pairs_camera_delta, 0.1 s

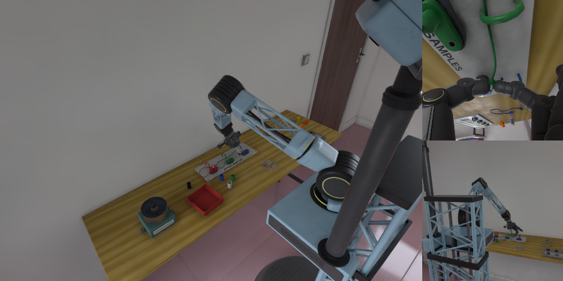R 178 62 1616, 39 55 73, -37 -64 68, 5, tips 0 -16 157, 30 111 168, 0 12 160, -30 115 166. Base. Camera 1051, -5 -81 -59

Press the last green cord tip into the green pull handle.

position x=+0 y=+0 z=-5 rotation rx=-5.9 ry=-5.6 rz=+6.5 grip=-5 thumb thumb_x=+0 thumb_y=+8 thumb_z=-4 index index_x=+0 index_y=-7 index_z=+4 middle middle_x=+0 middle_y=-12 middle_z=-7 ring ring_x=+0 ring_y=-4 ring_z=+3 | base forward=+0 left=+0 turn_left=+0.0
